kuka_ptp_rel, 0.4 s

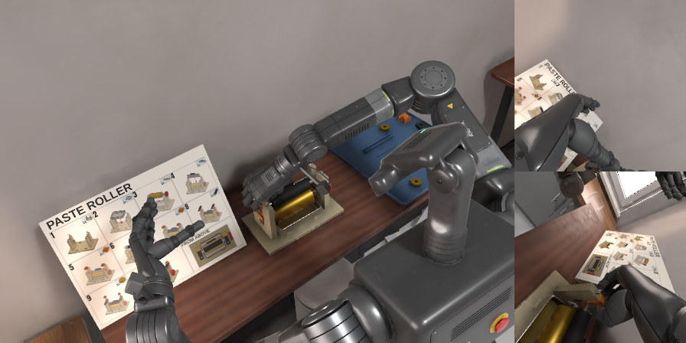R joints 122 12 -107 98 94 -37 -8, 474 124 128, 41 0 -91, -2 100 -1, 23, tips 14 28 124, 21 65 125, 4 66 125, -13 60 122, -27 62 109. L joints 37 38 53 129 87 -92 87, 355 367 360, 47 -88 7, -88 -47 -3, 96, tips 15 12 123, 21 -106 124, 4 -106 125, -13 -107 122, -28 -104 102. Torso joints 225. Base. Camera -253 456 1002, 66 -30 -69, -51 -85 -11

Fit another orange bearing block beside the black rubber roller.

R: PTP_REL {A1 0.01, A2 0.04, A3 0.00, A4 0.05, A5 -0.02, A6 0.01, A7 0.02}
R: GRIP(22.2)
R: SET_thumb({thumb_x -0.5, thumb_y -7.2, thumb_z 1.2})
R: SET_index({index_x -0.6, index_y 5.8, index_z 1.6})
R: SET_middle({middle_x -0.4, middle_y 3.8, middle_z 0.9})
R: SET_ring({ring_x -0.5, ring_y 1.8, ring_z -0.1})
R: SET_little({little_x 0.1, little_y 1.1, little_z 0.0})
